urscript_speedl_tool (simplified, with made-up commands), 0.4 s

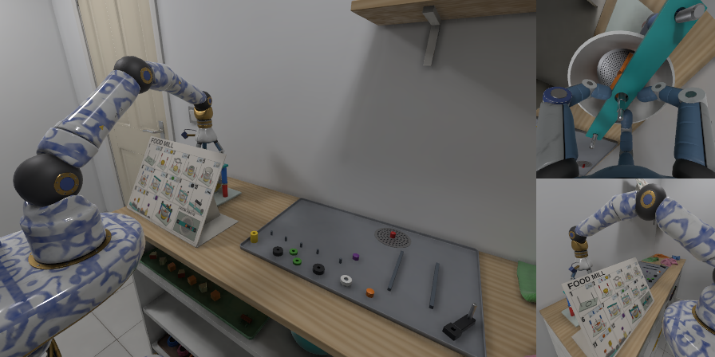R -252 356 1050, 1 100 -1, 57 0 82, 36, tips 0 -29 133, 21 13 132, -20 13 131. Base. Camera 504, 0 38 92, 100 0 0

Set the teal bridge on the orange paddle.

speedl(in_tool([0.000, 0.000, 0.000, 0.00, 0.00, 0.00]), a=5)
rq_move(168)
set_thumb([0.000, -0.020, 0.006])
set_index([0.017, 0.013, 0.008])
set_middle([-0.017, 0.012, 0.008])
set_base([0.000, 0.000, 0.000])
